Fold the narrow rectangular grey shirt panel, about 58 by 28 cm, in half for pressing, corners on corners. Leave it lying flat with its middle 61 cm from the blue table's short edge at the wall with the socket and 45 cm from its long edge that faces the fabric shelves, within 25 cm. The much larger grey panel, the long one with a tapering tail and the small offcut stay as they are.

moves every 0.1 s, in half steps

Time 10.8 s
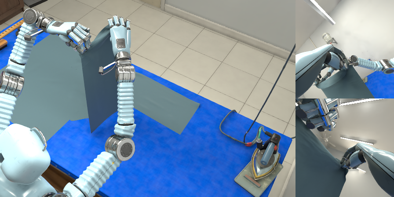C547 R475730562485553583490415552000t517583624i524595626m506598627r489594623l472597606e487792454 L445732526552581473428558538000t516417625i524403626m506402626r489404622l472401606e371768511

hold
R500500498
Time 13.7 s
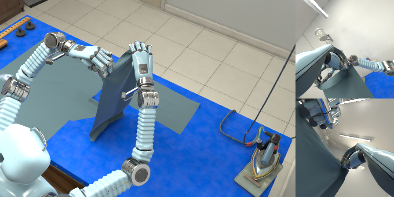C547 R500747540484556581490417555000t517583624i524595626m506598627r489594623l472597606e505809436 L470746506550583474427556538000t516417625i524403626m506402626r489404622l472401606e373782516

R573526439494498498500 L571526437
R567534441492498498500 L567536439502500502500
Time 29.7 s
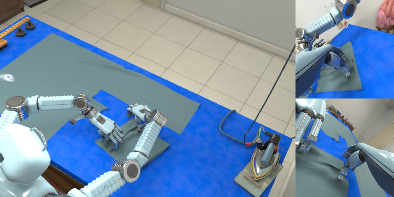C547 R502860542499600501446499584087t517538627i525641628m507641627r489642622l473644607e494823447 L470861510500600500413500549053t516446628i525376628m506376627r489375623l472373606e366817520

R506506482500490500500 L512502498
R504508488500492500500 L508506498
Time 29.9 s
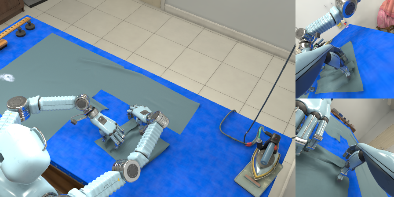C547 R503861540499600501443499582087t517538627i525641628m507641627r489642622l472645606e494823447 L472862510500600500413500549053t516446628i525376628m506376627r489375623l472373606e368818520

R504510494 L506510498
R500514496 L502512500
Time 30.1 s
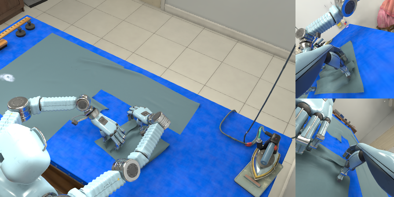C547 R504862540499600501441498581087t517538627i525641628m507641627r489642622l472645606e494823447 L472863509500600500413500549053t516446628i525376628m506376627r489375623l472373606e368818520

R500516498 L500512500
R500516500 L498514500
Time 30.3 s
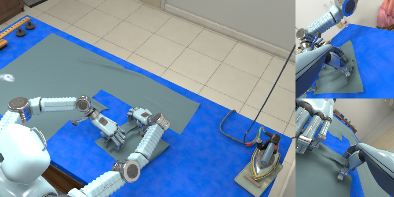C547 R504864539499600501441499581087t517538627i525641628m507641627r489642622l472645606e494824447 L473864510500600500413500549053t516446628i525376628m506376627r489375623l472373606e368819520

R498514500 L498512500
R500512500 L500510498
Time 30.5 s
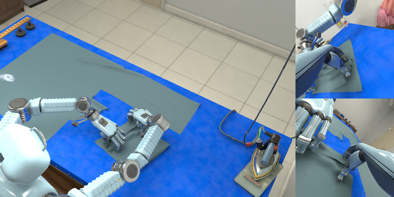C547 R504866540499600501441499581087t517537627i525641628m507641627r489642622l472645606e493824447 L472866510500600500413500549053t516446628i525376628m506376627r489375623l472373606e368820520

R500508500 L500508498
R500504498
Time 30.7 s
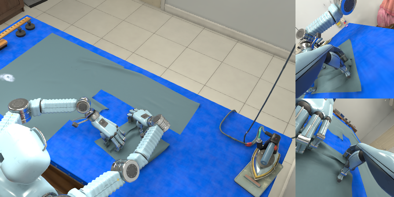C547 R504866540499600501441498581087t517537627i525641628m507641627r489642622l472645606e493824447 L472866509500600500413500549053t516446628i525376628m506376627r489375623l472373606e368820520

R500504498t499499500
hold
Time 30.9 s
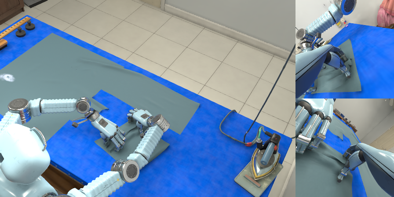C547 R504866540499600501441499581087t516537627i525641628m507641627r489642622l472645606e493824447 L472866509500600500413500549053t516446628i525376627m506376627r489375623l472373606e368820519

hold
R500504500t500496499i500503500m500503500r500503500l500503500 L498502502t500504500i500497500m500497500r500497500l500497500
R498504504t500494500i500506500m500506500r500506500l500505500 L494502502t500508500i500494500m500494500r500494500l500494500
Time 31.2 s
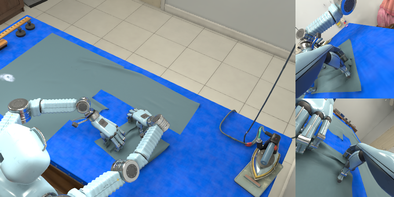C547 R503866540499600501441499581089t516536627i525642628m507642627r489643622l472646606e493824448 L472866510500600500413500549055t516446628i525375627m507375627r489374623l472372606e368820519

R496504504t500491501 L492502504t500508500i500493500
R496504504t499489498i500505500m500506500r500505500l500502500 L494502504t500508500i500493500m500495500r500495500l500495500
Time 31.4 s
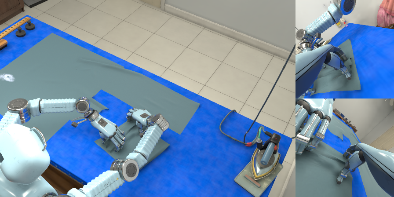C547 R503866541499600501441499581098t516531628i525646628m507646627r489647622l472650606e492824448 L471866510500600500413500549065t516452628i525370627m507371627r489370623l472368607e367820520

R498504502t500486495i500504500r500504500l501502500 L494502502t500507500i500493500m500496500l500496500
R498504502t500486495i500504500m500504500r500504500l501501501 L494502504t500508499i500492499m500495500r500495500l500495500
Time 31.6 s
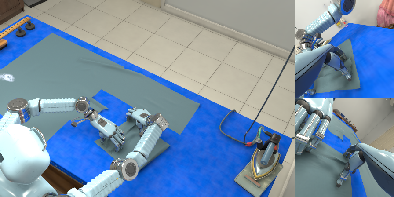C547 R503867541500600501441499581108t515523625i525649628m507649627r489650622l472652606e492824449 L471866510500600500413500549072t516456628i525366628m507368627r489368623l472364607e367821520

R500502502500500500500t500494498 L494502504t500507499m500496500
R500502500t500503502i500503499m500504500r500503500l500502498 L494502502t500508499i500494499m500494500r500494500l500496500
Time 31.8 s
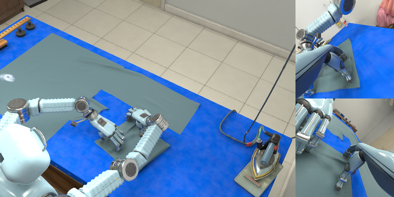C547 R503867541499600501441499581108t515516623i525651628m507651627r489652622l473651607e492823449 L471867511500600500413500549080t516460627i525361627m507366627r489365623l472362606e367821520

R500502498498500498500t501506503m500504500 L492502502i500499500m500494500l500497500
R502502496t501506503i500503500m500505500r500503500l499505496 L494502502t501506499i500499501m500492500r500495500l500495500
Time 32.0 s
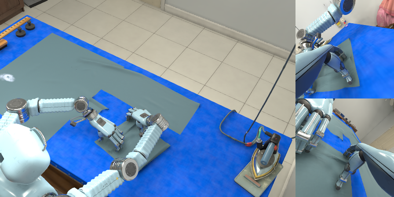C547 R503867541500600501441499581108t516521626i525652627m507653627r488653622l473651607e492824449 L470867511500600500413500549088t516465627i525359627m507362627r489361623l472359606e366821520

R502502496t500501500i500503500m499505500r500503500l499505496 L494502502m500493500
R502502496r500502500 L494502504t501500500m500494500
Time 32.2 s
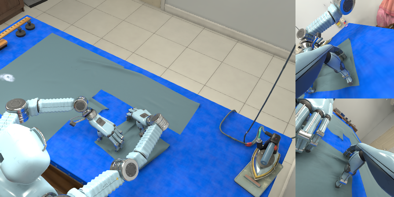C547 R503867541500600501441500581108t516523626i525655627m507656627r488655622l472654604e492824448 L469867511500600500413501549093t517468626i525359627m507358627r489359623l472356606e365821520

Lt500498500i500503500m500501500r500506500l501507500
Lt499494501i500506500m500505500
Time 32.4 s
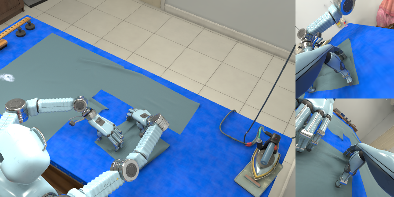C547 R503867540500600501441500581108t516524626i525655627m506657627r488656622l472656603e492824448 L469867512500600499413501549092t517467626i525359627m507356627r489360623l472358607e365821520

Lt499491502i499508501m500507501
Lt500491502i499507502m500507501r500503500l500502499
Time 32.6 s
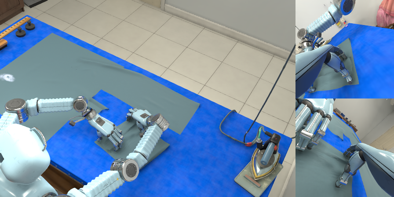C547 R503867540500600501441500581108t516524626i525655627m506657627r488656622l472656603e492824448 L469867512500600499413501549084t516463627i525363627m507361627r489364623l473363607e365821520

Rt501498499m500499500 Lt500495501i500505501r500504500l500503500
Rt501498500m501499501 Lt500498500i500502500m500503500
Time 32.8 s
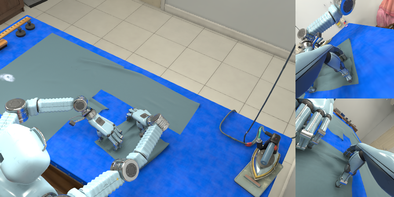C547 R503867540500600501441500581108t516524626i525655627m506657627r488656622l472656603e492824448 L469866512500600500413500549077t516459628i524366628m507364628r489366623l473364606e365821520

Lr500503500l500502500
Lm500501500r500503500l500503500
Rm500499500 Lt500500499m500501500
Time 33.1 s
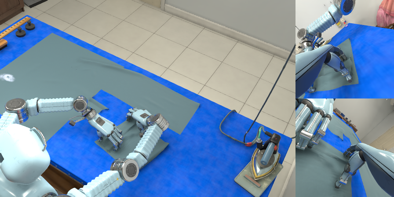C547 R503867540500600501441500581108t517522626i525655627m506657627r488656622l472656603e492824448 L469866512500600500413500549076t516459628i524366628m507365628r489370623l473368606e365821520

Rm500498500
R500498500494500496500 L498502500t500502500i500499500m500499500r500497500l500497500
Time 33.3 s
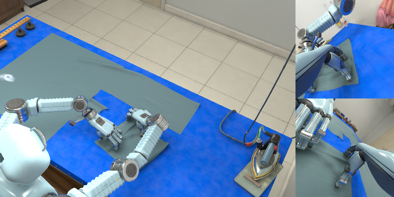C547 R503867540500600500442500581108t517522626i525655627m506656627r488656622l472656603e492824448 L469866512500600499413500549075t516458627i524366628m507366627r489370623l473368606e365821520

R498496500488500492500t500502500i500499500r500496500l500498502 L496502502t500504500i500495500m500496500r500492500l500491500
R498496502t500505501i500496501m500497501r500494500l500496503 Lt500508499i500490500m500490500r500486499l500488501
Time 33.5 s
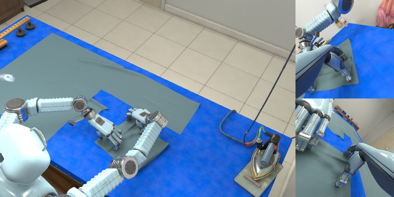C547 R503866540503600496442505581108t517523627i525654627m506656627r488653622l472655604e491822450 L468866512500600500413500549081t516461627i524363628m507363627r489364623l472361606e365821520

R496500504t499507501i500494502m500496501r500495500 L496502502t500508499i500490500m500490500r500488499l501492501
R496502504t499504500i500496500m500494501r500498500l500499501 Lt500506499i501492499m500492500r500493500
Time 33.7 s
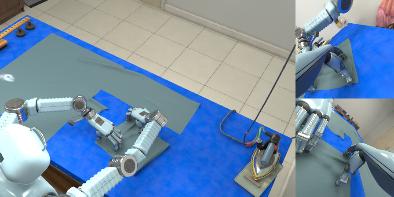C547 R503866541503600496442505581108t516528627i525651628m506654627r489650622l472652606e491820451 L468866512500600500413500549094t516466627i525356628m507356627r489356622l473355607e364821520

R496502504t500499500i500500499m500499501r500498500l500499500 Lt500503501i501493499m500493500r500496500l500497500
R496502504t500505500i500494500m500495500r500494500l500494500 L502502500500500498500t500502502i500496499l500497500
